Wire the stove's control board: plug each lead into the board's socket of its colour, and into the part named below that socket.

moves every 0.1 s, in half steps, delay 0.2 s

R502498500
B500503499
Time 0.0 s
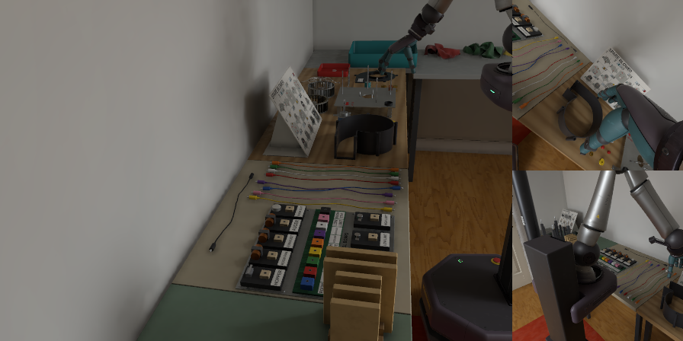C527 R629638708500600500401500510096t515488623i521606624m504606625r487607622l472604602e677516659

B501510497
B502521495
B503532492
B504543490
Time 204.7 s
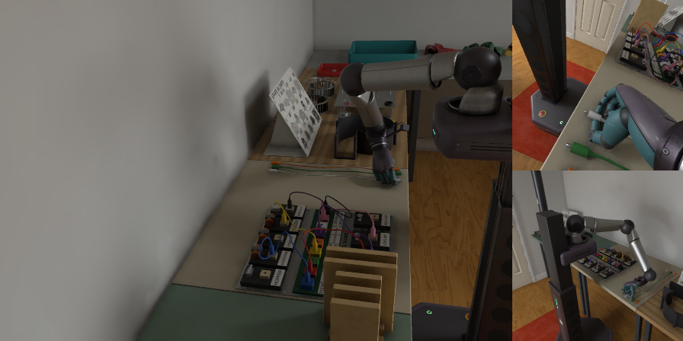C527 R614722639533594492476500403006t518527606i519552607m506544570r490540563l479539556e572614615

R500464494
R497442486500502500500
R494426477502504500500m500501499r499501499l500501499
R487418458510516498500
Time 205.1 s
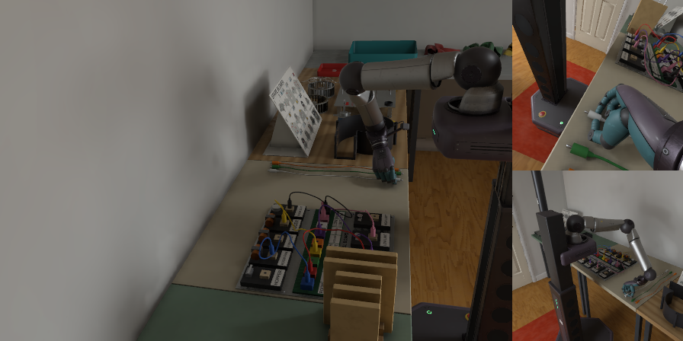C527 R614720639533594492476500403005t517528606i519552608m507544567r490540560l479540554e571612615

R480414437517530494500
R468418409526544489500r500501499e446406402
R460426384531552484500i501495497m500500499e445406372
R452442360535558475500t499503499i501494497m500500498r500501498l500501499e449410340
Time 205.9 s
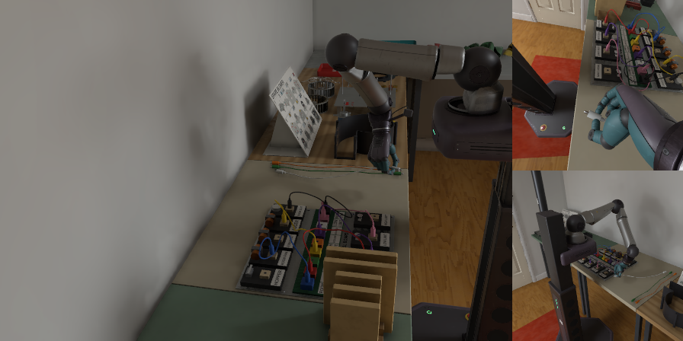C527 R604695611545589500441529425005t517529606i519552608m507545564r490542557l478541552e556584583

R444496331525572459500i498492495
R433496342523566469500t502504497e559446328
R415490361524558479500e571446350
R387480413531544498500
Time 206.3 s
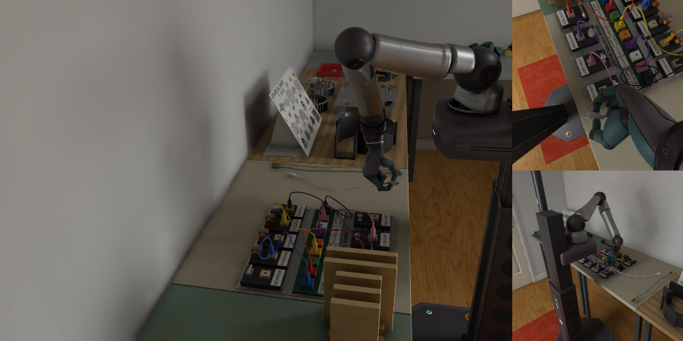C527 R594693581565575491428558462003t516530607i524552608m507545563r490543556l478542551e558573547

R362468476537530515500t502503497
R349468524550514535500t502500498i496494496
R350476543562502548500t503499499i496495497e563490416
R370496539572494556500t503500498i497494496m500500501l501500501e569532390
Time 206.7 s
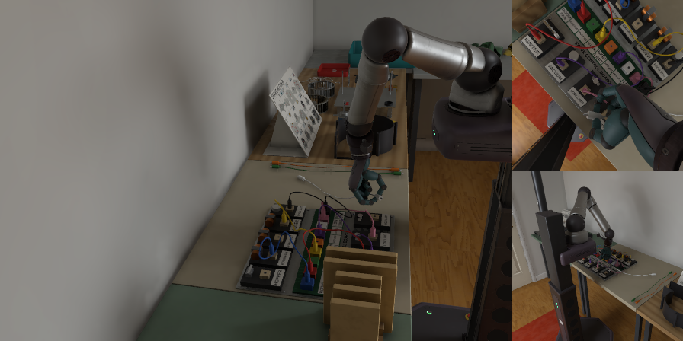C527 R576690563565574485424565494003t516531607i524553609m507545563r490543556l478542551e570563524

R391516534580492556500i500493496e584592359
R420536527584494553500t500503498e606656341
R443548519585498550500i501493495m500500499e629700349
R462556514582502547500t499504498i502492495
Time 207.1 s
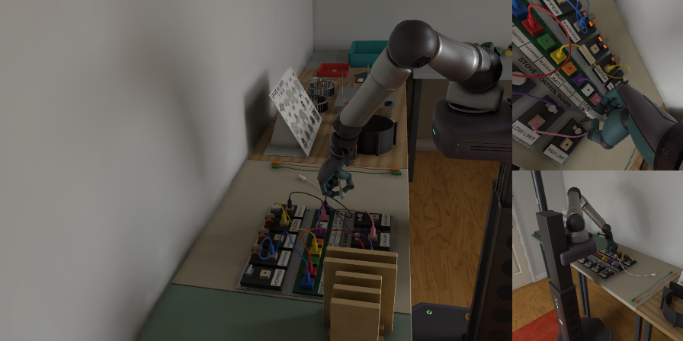C527 R551689571540590518409538515005t519529606i519553608m507545564r490543556l478542551e582566507

R476560510577506544500t499504498i502491495l500500499
R488562509558506533500
R498564509534504518500
R501548506t500507497i500489494
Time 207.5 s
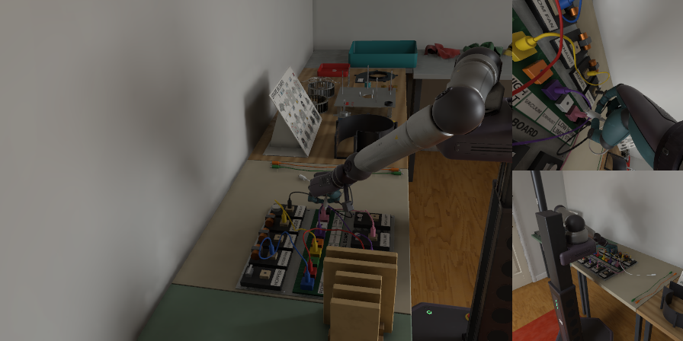C527 R541697574516578560403501525004t518530606i521553609m507545563r490543556l478542551e600597487

R501528506t500505497i499491494
Rt500502498i500492496
R503502503t500502498m500500501l500500501
Rr500500501
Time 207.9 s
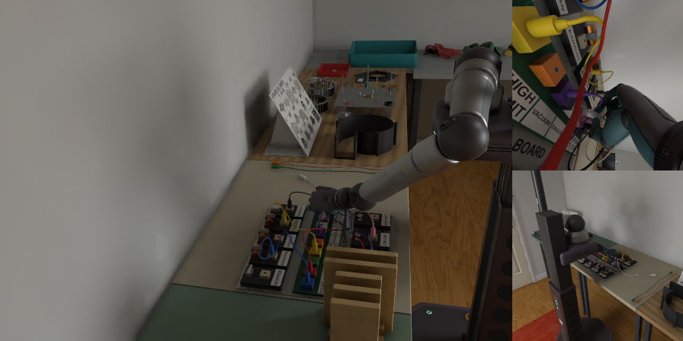C527 R540706575511569571404489526003t518531607i519554610m507545563r490543556l478542551e603609486

Rm500500502
Rl501499501
hold
hold
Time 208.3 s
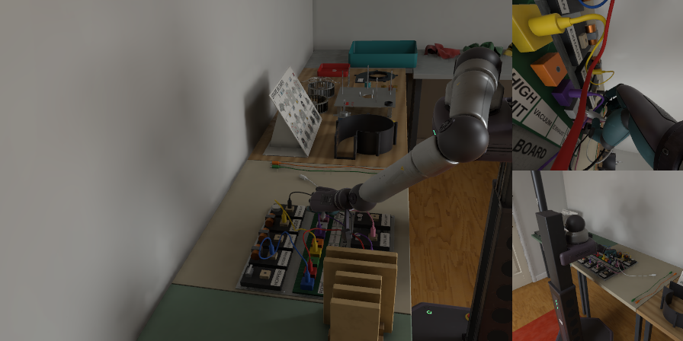C527 R540706576511569571404489526003t518531607i520554610m507545564r490543557l478542551e603610486

R503498503
hold
hold
hold
R499504496
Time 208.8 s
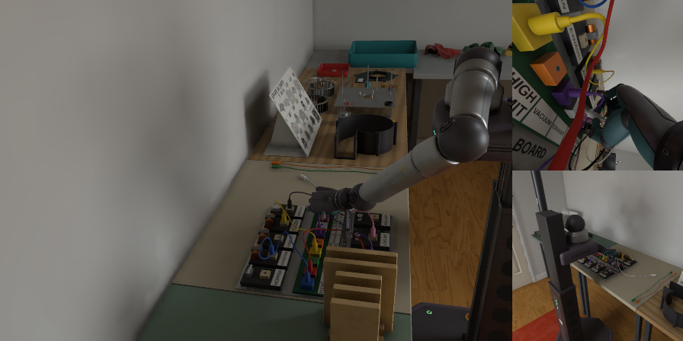C527 R540706576512569571404489526003t518531607i520554610m507545565r490543557l479541552e603610486

R496510493
R496516491
R496518491
R498512490
R498504490
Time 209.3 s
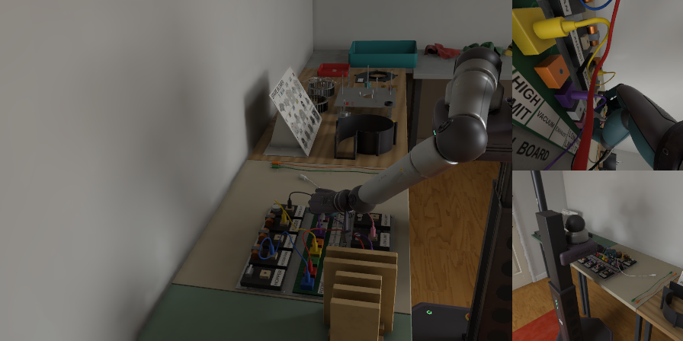C527 R539708575512569571404489526003t518531607i520554610m507545565r490543557l479541552e602610487

R495500487500500500500
R492500484t501504497i501491494
R494500485i501490494m500500499l500501500
Rt501505496i501489493r500500499l500501499
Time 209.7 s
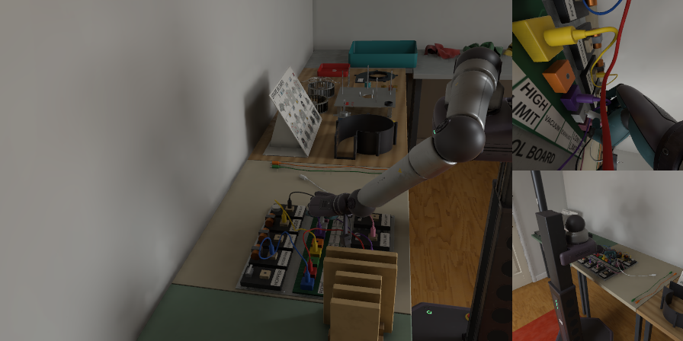C527 R539709573512569571404489526003t517531607i520554610m507545565r490543557l479541552e601610487

R499500496t501506496i500488493
Rt502507496i501488492m500500499
R500500498500500500500t502507495i502487491
Rt502508495
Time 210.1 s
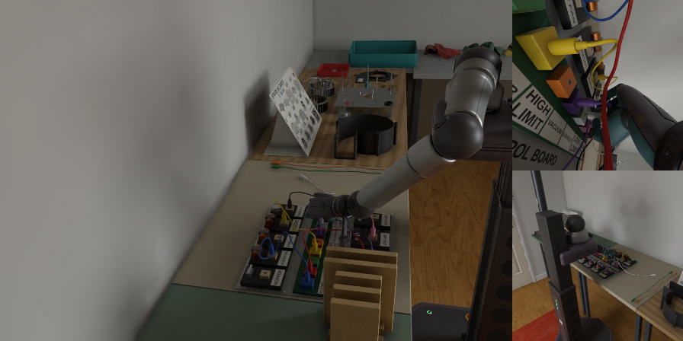C527 R538709571512569571404489526003t516531608i520554610m507545564r490543557l478542551e600608487

hold
Rt502510494i503485490
Rt503518488i505478483m500500501r500500501l500500501
Rt505526481i508472474
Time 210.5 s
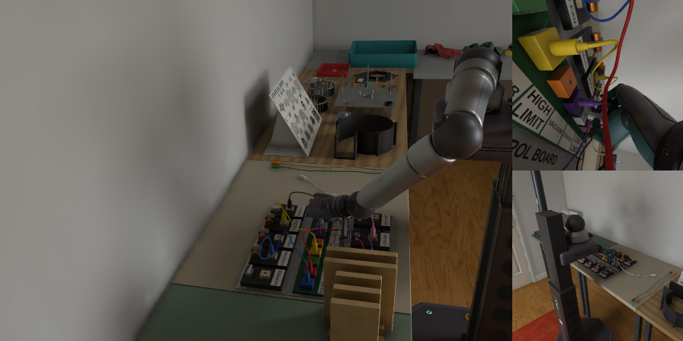C527 R538709571512569572404490526003t516532608i518554610m507545563r490543556l478542551e600608488

R500502498t505527480i508471473r499500500
R500504498m500500499l501500499
R500510498i508471472r500501499
R500518500r500501499
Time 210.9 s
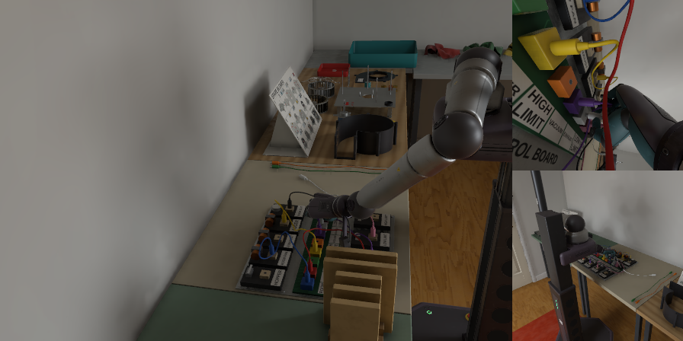C527 R538709571512569572404490526002t516532608i518554610m507545564r490542557l478542552e600608488

R498522499502500500500
R498524499504500499500
R498522500498500500500
R499516504490500502500
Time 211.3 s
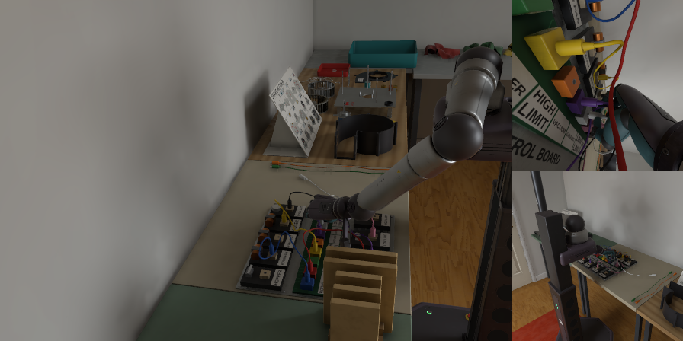C527 R538710571512568572404489526001t515534607i518556611m507545563r490543556l479542551e600609488

R499512504490500502500
R499512502498500500500
R497508503
R497504503
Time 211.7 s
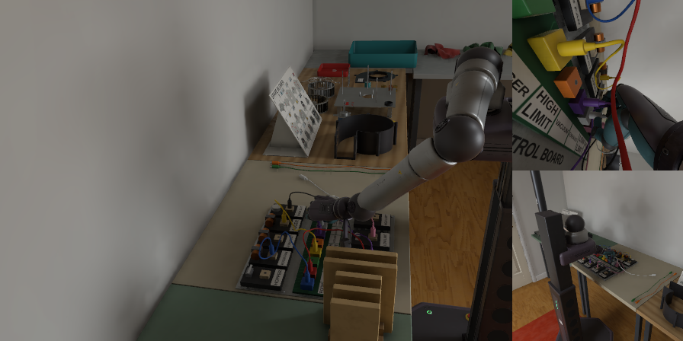C527 R538711571511570570404489526001t515534607i518556610m507545563r490543556l479542551e601610488

R497500503
R497498503
hold
hold
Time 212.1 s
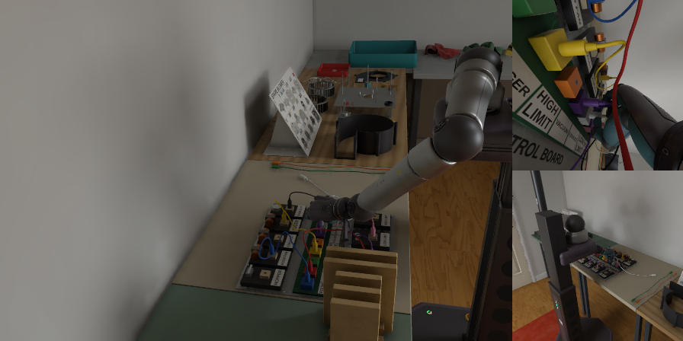C527 R538711571512569571404490526001t515534607i518556610m507545563r490543556l479542551e600610488

hold
Rt505520485i506476480m500500502r500499501l500500501
R499500502t503508495i502493492m500499506r500497504l500499504
Rt502495498i499508497m499499511r500498508l501498507
Rt502493499i499512498r500498507l501498504
Rt502492500i499512499l500499502
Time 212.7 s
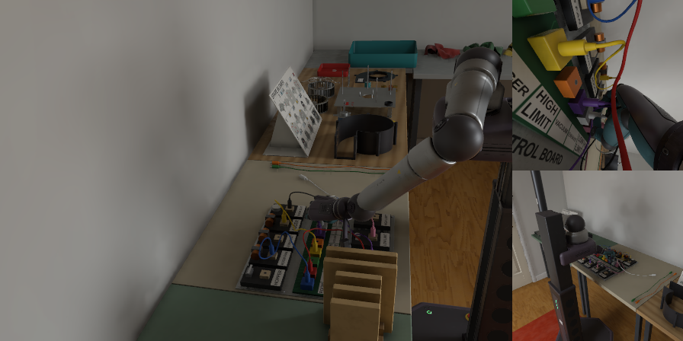C527 R538711571512569571404490526001t516534607i518556609m507544567r490541559l478541553e600610488

R500500502i499507500r500500503l500500502
Rt500499500i500501500m500500501r500500503l500500502
R502498501r500500503
R501480496t499501500m501500501r500500503l500500501
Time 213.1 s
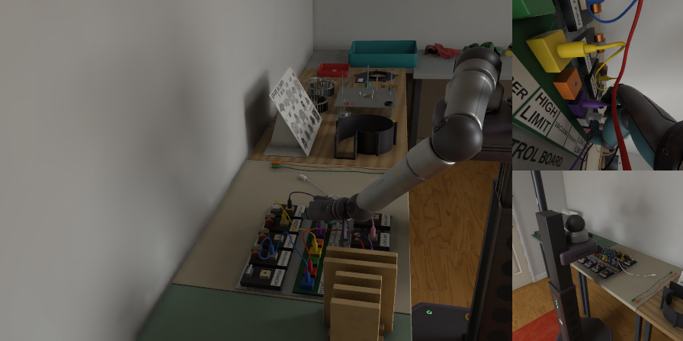C527 R538711571512569571404489526015t518526607i517568607m506544574r490540565l478539558e600610488

R499458488500502500500i500499500l500500501
R497432480496512501500t500501500r500501500
R498414478490524502500r500500499e451366525
R498394486481540505500m499500500r500500498e434332550
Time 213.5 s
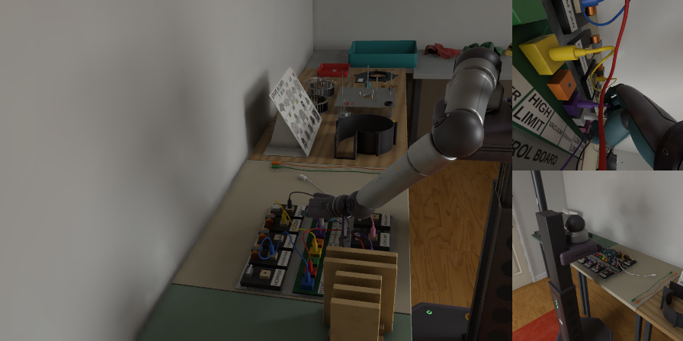C527 R538707569512569571404489527014t517527607i518567608m507543574r490540568l478539559e600607487

R499380502475552508500e429314578
R506380546470564512500e427324603
R513392592469572516500
R519422638468580521500
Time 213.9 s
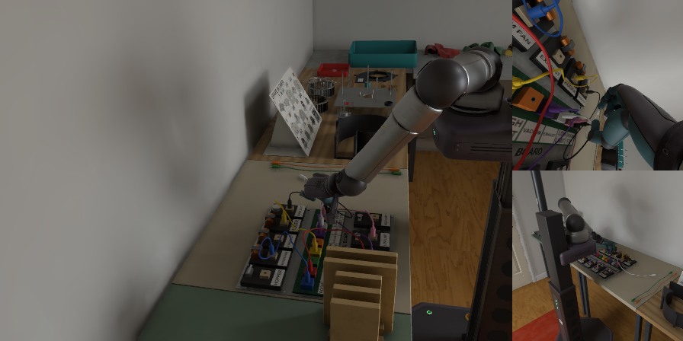C527 R538689567525578558414490550013t517527606i517567608m506543574r490540566l478539559e591581494

R523452663470584526500
R525478679473586534500
R526490683477588539500
R526504683485590545500
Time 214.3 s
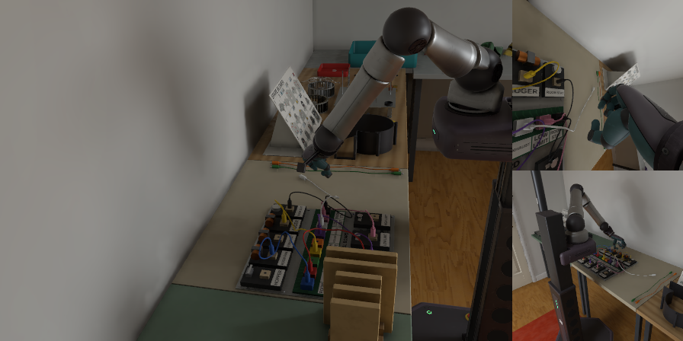C527 R541677589535590527449494586013t517527606i518567608m506543574r490540566l478539559e578558516

R521516680490590548500
R513542672496588549500e441544639
R506566661502588549500e442574628
R496590637510584547500e445606601
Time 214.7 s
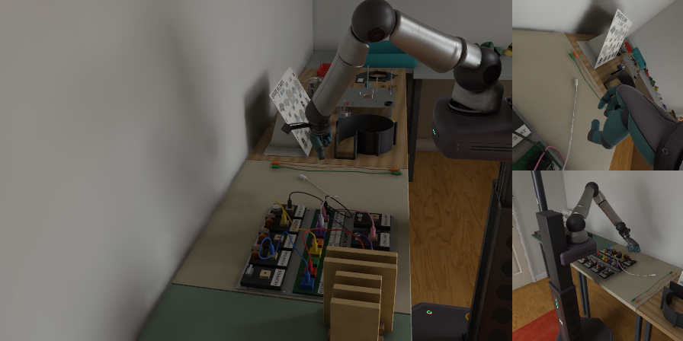C527 R544678620516599503502497600013t517527606i518567608m506543574r490540566l478539559e566556542

R489604612518580545500
R482608583521574540500
R480606561523568535500
R480594544521558528500
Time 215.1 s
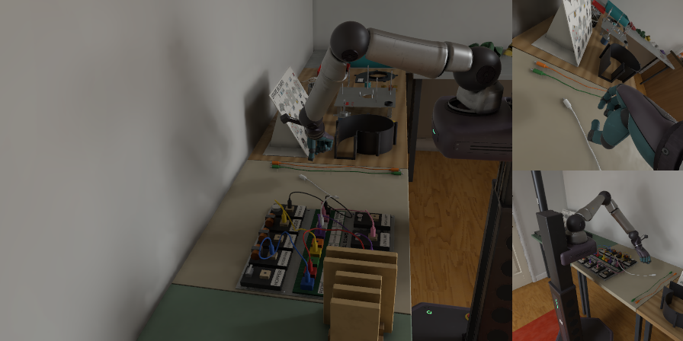C527 R541694643490599507551499586013t517527606i518567608m506543574r490540566l478539559e556572561

R483582531518544520500
R490554519511528512500
R496526509
R500506502
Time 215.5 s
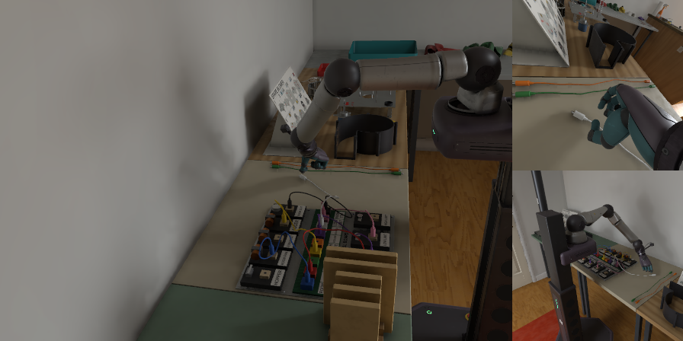C527 R537710652480595524577500564013t517527606i518567608m506543574r490540566l478539559e553596564

R502500500500500502500
R502500500
hold
R500500502
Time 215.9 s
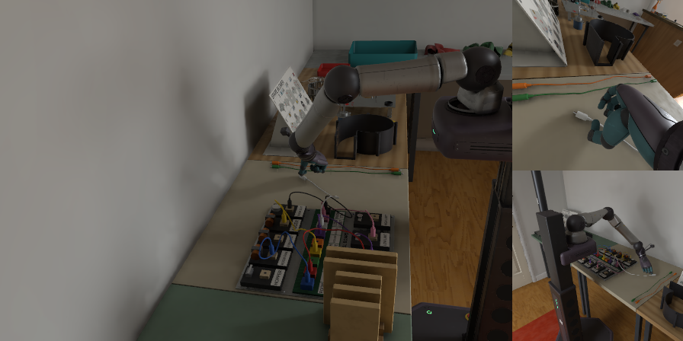C527 R537712652479594527579500561013t517527606i518567608m506543574r490540566l478539559e553601564

R492516510
R485536520
R482546527
R484542525502502500500
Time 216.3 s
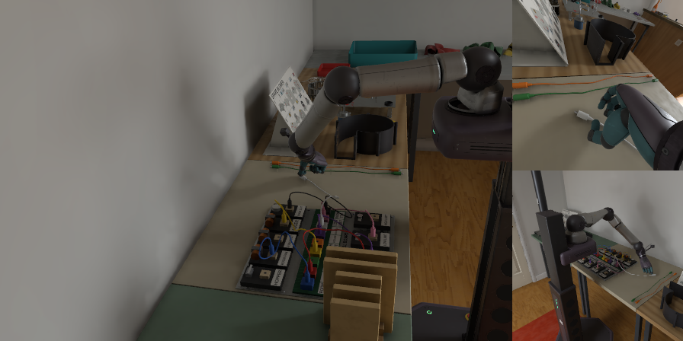C527 R536714653479594527579500561013t517527606i518567608m506543574r490540566l478539559e553601565

R490530517
R496522507
R500512502
R502506500
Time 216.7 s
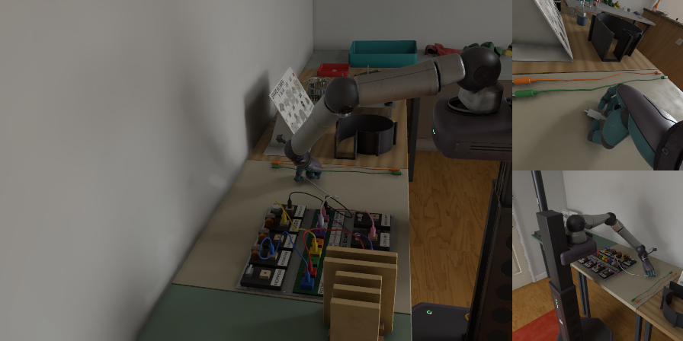C527 R533721657480594527580499561013t517527606i518567608m506543574r490540566l478539559e554610570

hold
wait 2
Rt500504500i501495500
hold
Ri500495500
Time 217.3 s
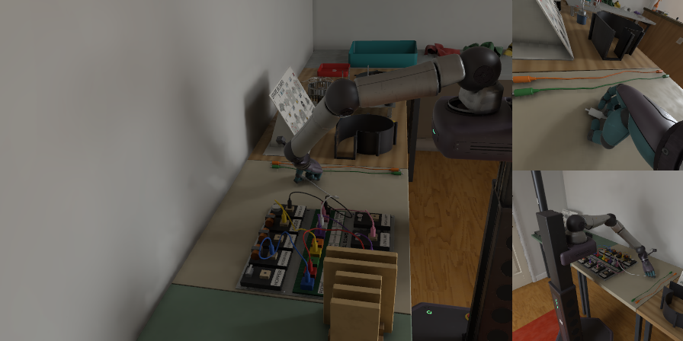C527 R533722657479594528580500561012t518528606i518567608m506543574r490540566l478539559e555612570

Rt500503500i500495500
Ri500495500
Ri500495500
Rt499503500i500497500
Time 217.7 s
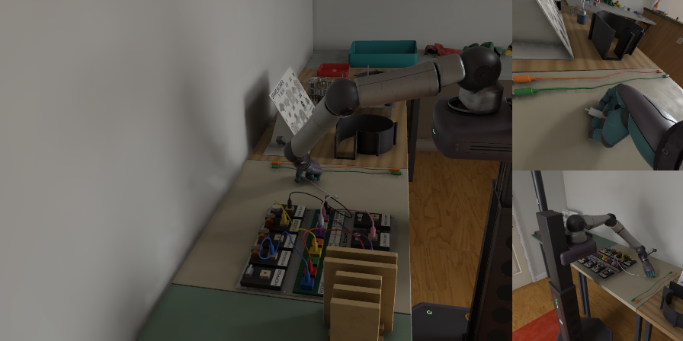C527 R533722657479594528580500561005t518532606i518561608m506543574r490540566l478539559e555612570

Rt500501499i501498499m500500499
Rt500504498i501496497m500500497r500500497l501500498
R500500502t500506497i501493496
Rt500503498i500496498m500500497r500500497l501500497
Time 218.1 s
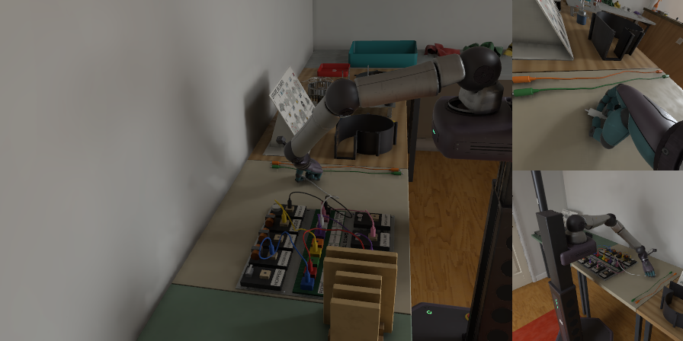C527 R533722657480594528580500561003t518533606i519558608m506543574r490540566l478539559e555612570

Rt500502499i500497499m500500497r500500497
Rm500500497r500500497l500500498
R502496500m500500497r500500497l500500498
R501494498m500500497r500500497l500500498
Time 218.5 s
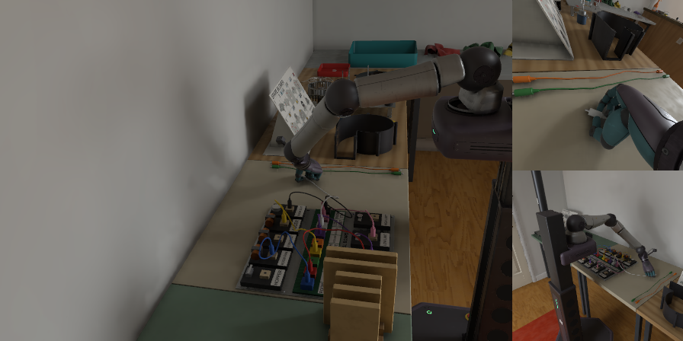C527 R533722657480594528580500561002t518534606i518558608m506543570r490540562l479539556e555612571

R497480486
R493462471500498500500m500501498r500501498l500501498
R487440456498488500500
R484426446496474501500
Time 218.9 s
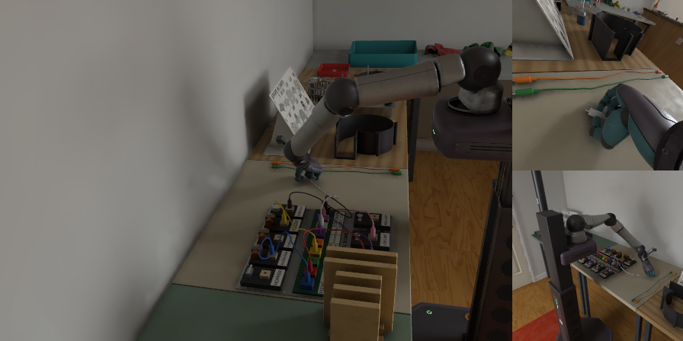C527 R533721656480594528580500561002t518534606i518558608m506543566r490540559l479540554e554611570

R483412440494450500500r500502499
R481402433493426496500t501503499i501495498m500500499
R478392423490404494500t500504498l500501499
R477386417490392494500i501494497m500500498r499501499
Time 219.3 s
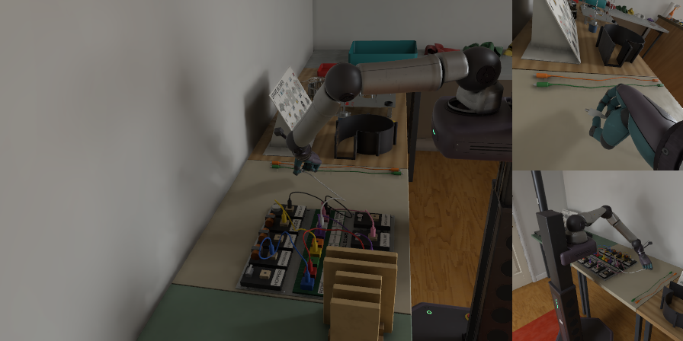C527 R529707646475594521566501575002t518534606i518558608m506544566r490542558l478541553e553598560

R476384415490386492500t500505498i501493497l500501499
R474388416492386492500i501494497m500501498r499501498
R472392416494384491500t501505497i501494497l500500499e561348553
R472398414493384489500t501506497i501493497r500500499e573356576
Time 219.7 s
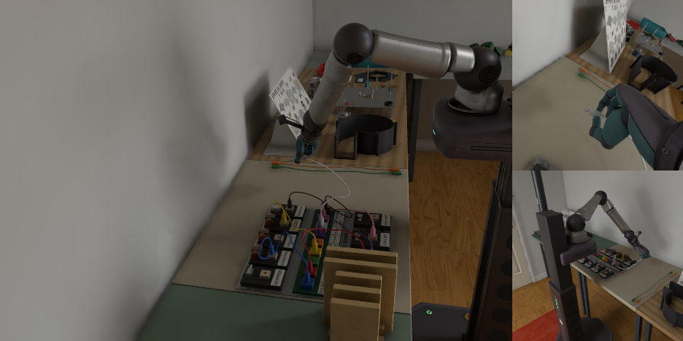C527 R525688631473596498508505600002t518534606i518557608m506544564r490543557l478542552e557572553

R470408408497384488500i502493496e582370595
R469422403500386485500e587390614
R466448401505392488500e567426602
R465474404510400489500
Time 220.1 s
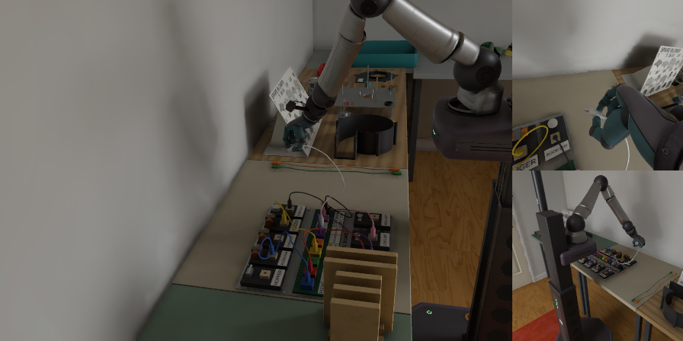C527 R520671614488597481442509581002t518534606i519557608m506545563r490543556l478542551e569546564

R462496400514404490500
R457510389523400492500
R456516383528400497500e480520487
R461526386532406502500e463528429
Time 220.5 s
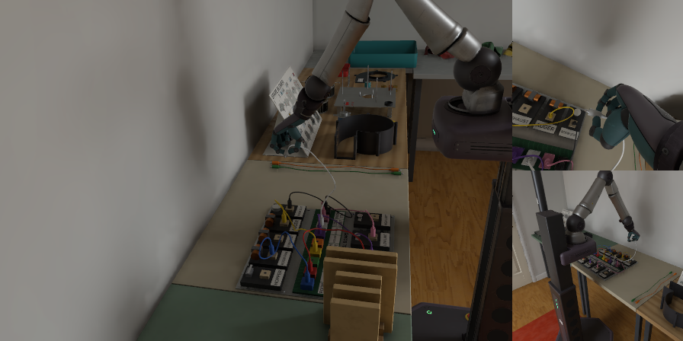C527 R515667597507599486406512533002t518534606i520557608m506545563r490543556l478542551e578537579

R467532395533418508500e457534397
R472538408532428512500e458542377
R475546420534434520500
R475554428533438525500
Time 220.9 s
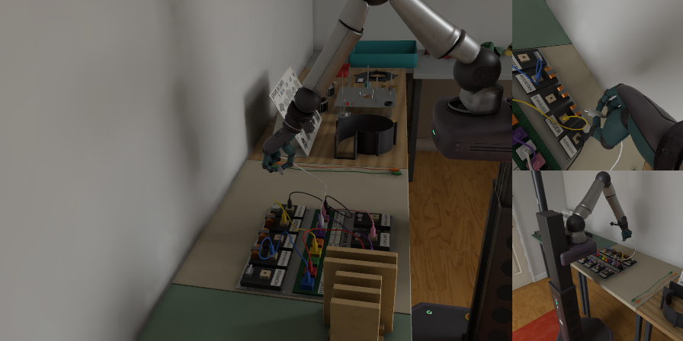C527 R508672578507599510402509481002t518534606i520557608m506545563r490543556l478542551e574541572

R477562434535438532500
R480578439538436542500i500494497
R485594448541434556500t501505497
R491600463539438564500t501506497
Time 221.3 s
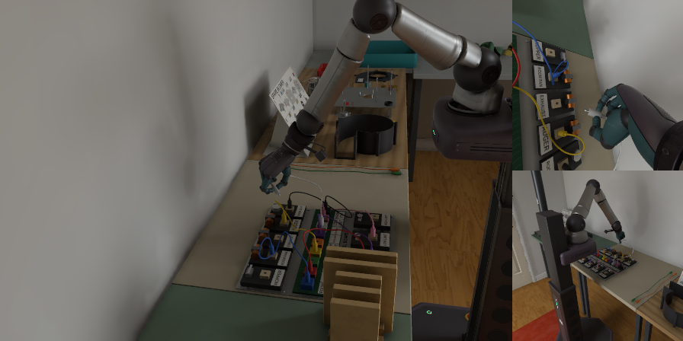C527 R502682565486595528415503447002t518534606i520557608m506545563r490543556l478542551e568552546

R495596479533448564500i501493496
R500586492521464548500
R501572498511482528500e497616486
R504548499i501494497e500566498
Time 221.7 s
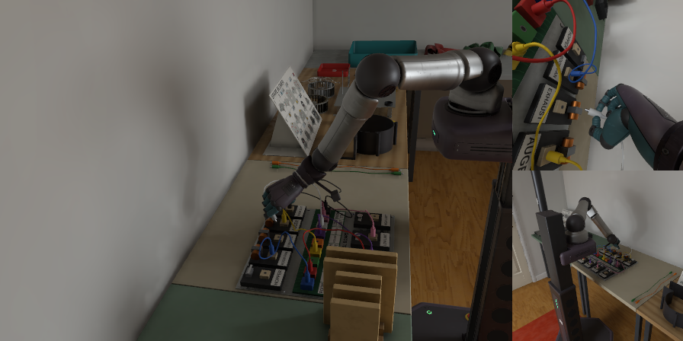C527 R498698559444575534441492420002t519534606i519557608m506545563r490543556l478542551e565583522

Rt500503499i500497499e500528500
Rt500502499m500499501r500500501l501500501
hold
Rm500499502
